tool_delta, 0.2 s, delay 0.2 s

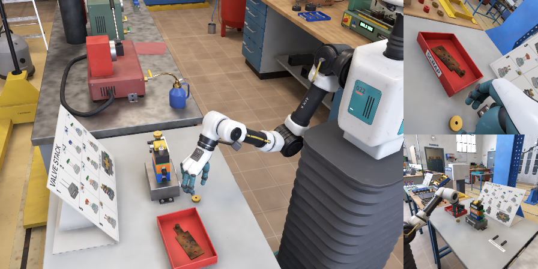R 1 834 882, 0 100 0, -67 0 -74, 44, tips 15 17 124, 24 76 126, 6 76 125, -10 40 66, -21 39 60. Base. Camera 1725, 1 58 82, 100 -2 0

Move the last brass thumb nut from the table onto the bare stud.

R500500524500500500501t500500500i500500500r500500500l500500500 B500500500
